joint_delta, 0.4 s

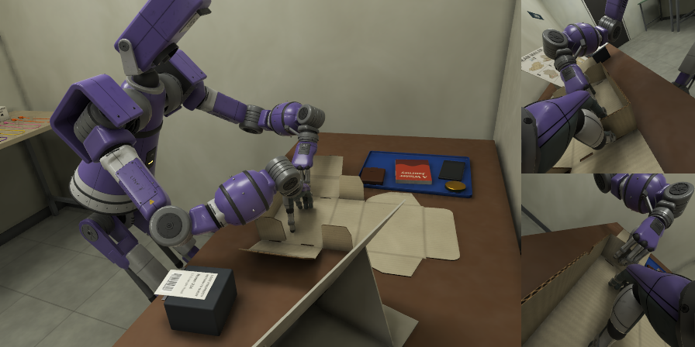R joints 67 20 -39 90 66 -80 -50, 501 -8 15, 6 2 -100, 1 100 3, 96, tips 15 -12 122, 21 106 124, 3 107 125, -13 107 121. L joints 69 39 -39 93 86 -85 -54, 479 133 43, -4 -1 -100, 1 100 -1, 0, tips 15 -40 124, 23 -52 125, 2 -52 126, -13 -52 123. Torso joints 399. Base. Camera 750 -905 611, -33 84 -43, 94 31 -11

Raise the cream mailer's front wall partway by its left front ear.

R497496490480493499493493t501505501i500501500m503487503r500500500 L500496498490496504491500t500474488i498511496m502510495r501507497 B500500500
